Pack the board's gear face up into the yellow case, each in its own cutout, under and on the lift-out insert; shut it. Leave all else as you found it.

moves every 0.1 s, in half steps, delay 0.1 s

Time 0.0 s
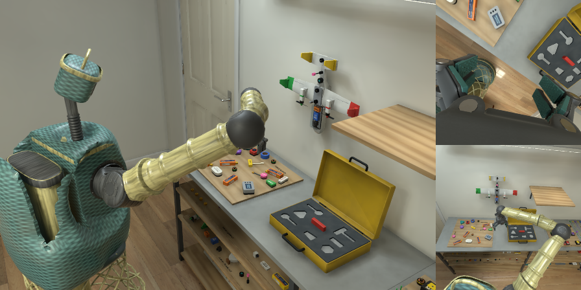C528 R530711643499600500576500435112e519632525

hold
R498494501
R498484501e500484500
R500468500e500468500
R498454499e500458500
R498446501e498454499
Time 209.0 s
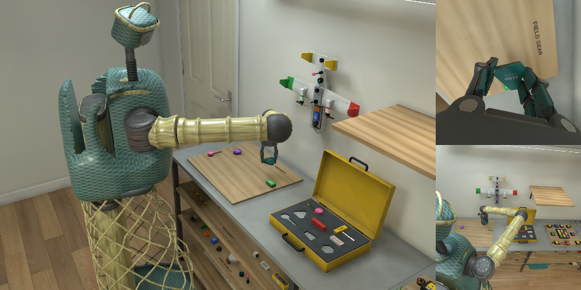C528 R562765713500600501599500485052e554668602

R529500398498514499500e485494406
R529500398498514499500e481490407
R528500396500512500500e478496410
R529500396500512500500e474496409
R529498396498514499500e471492413
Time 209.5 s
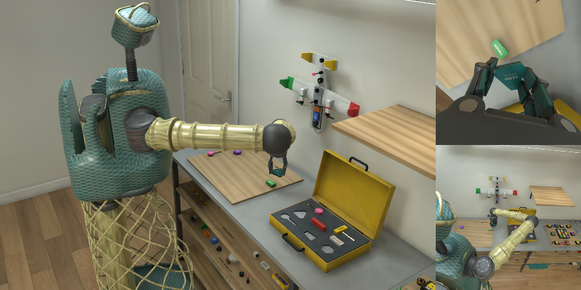C528 R570765685500600501596500473052e549667576

R527500397498514501500e468500414
R527498397499512502500e465498417
R528500396500512500500e464498423
R528500396498512499500e461498425
R528500402498512499500e463502433
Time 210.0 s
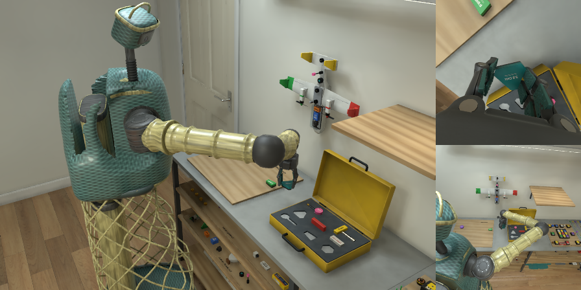C528 R578765657500600501592500462052e540666553

R526502408498512499500e462506435
R524504415500512500500
R519506424500510500500
R516510438498506499500
R514510450498504499500e479508471
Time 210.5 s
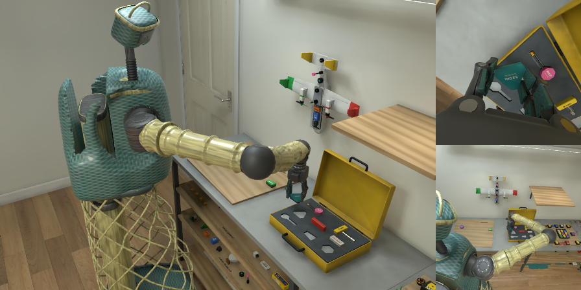C528 R584766634500600501588500453052e530667536

R512512458500504500500
R507514467
R506514479
R503518490498500499500
hold
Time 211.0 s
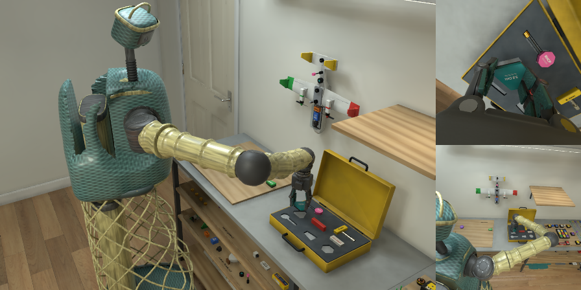C528 R587770624500600501587501451052e526669531

R499502502
hold
hold
hold
R500508500
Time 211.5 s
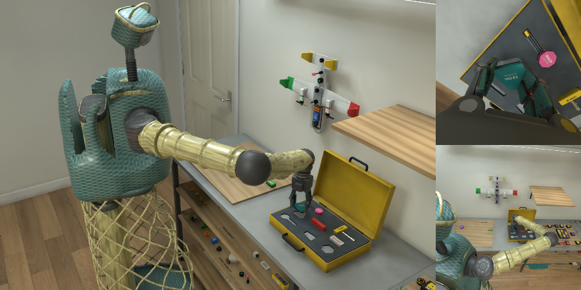C528 R587771624500600500587500451052e526669531

R498518499
R498524499
R498524501e503516503
R498522501
R500520500
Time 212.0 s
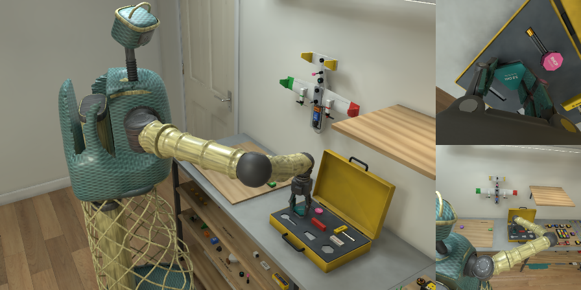C528 R587777624500600500587500451052e527672532

R500516500
R499512502
hold
hold
R498500499500502500510
R498500499500502500508
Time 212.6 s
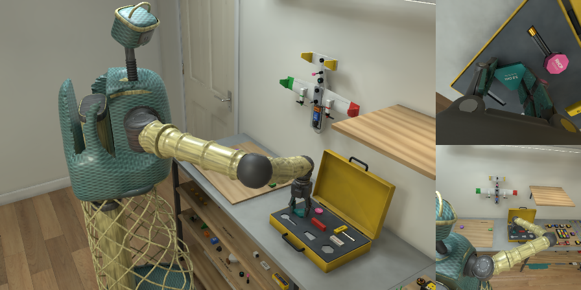C528 R587780624500600500587500451052e527672532

R499500502500500500500
R499500502
R499496502
R499480502
R499462504
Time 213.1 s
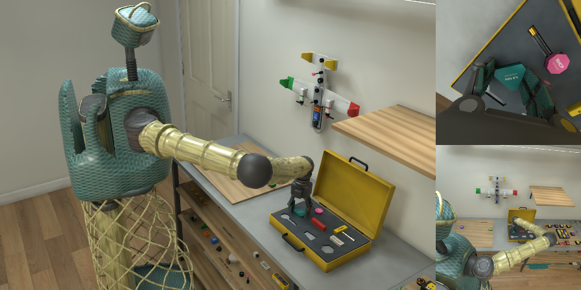C528 R587780624500600500587500450060e527672532

R494458515500502500500e497484497
R489462530500504500500e503490505
R484470549500508500500e514492518
R479474567500510500500e524486534
R474482584500514500500e535488552
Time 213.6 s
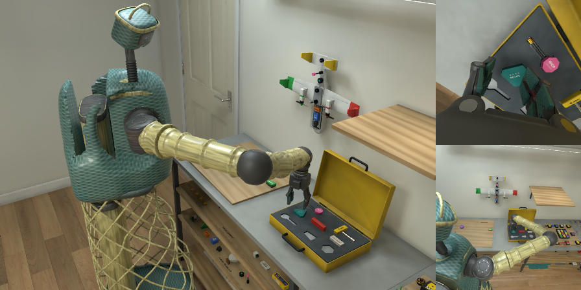C528 R585770630500600500585500448060e528669533

R469486595500516500500e537494554
R465490602500516500500e540496563
R464496604500518500500e542500572
R466500607500518500500e542500578
R466500607500516500500e540502580
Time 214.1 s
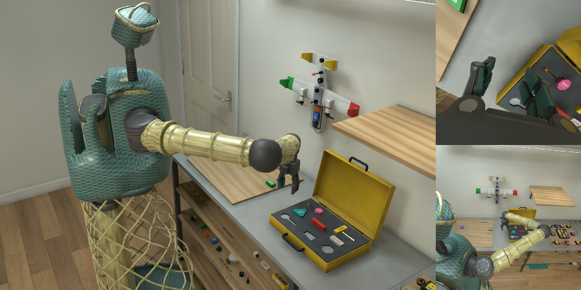C528 R576767655500600500576500435060e538667549

R467500603500516500500e536504579
R466502596502516501500e531504575
R471504587502516501500e527504574
R474506576500514500500e523508567
R478510564500510500500
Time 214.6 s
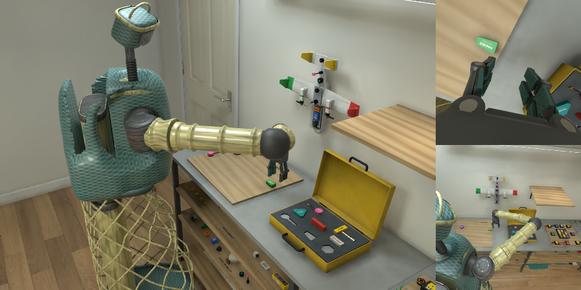C528 R568768682500600500566500424060e548668571

R480512555502508501500
R486512544502506499500
R491514533501504498500e507512527
R492516523500502500500
R494516513
